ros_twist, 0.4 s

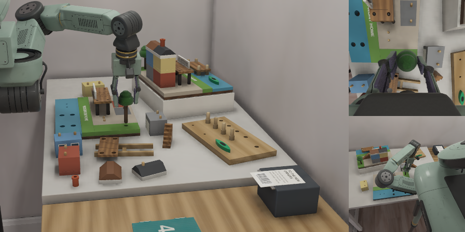R 531 140 116, 0 21 -98, 100 0 0, 50. Base. Camera 337 -1395 645, 21 91 -36, 98 -22 2

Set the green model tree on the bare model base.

twist: {linear: {x: -0.001, y: 0.000, z: -0.024}, angular: {x: 0.00, y: 0.00, z: 0.00}}
gripper: {position: 0.044}
cmd_vel: {linear: {x: 0.000, y: 0.000}, angular: {z: 0.000}}
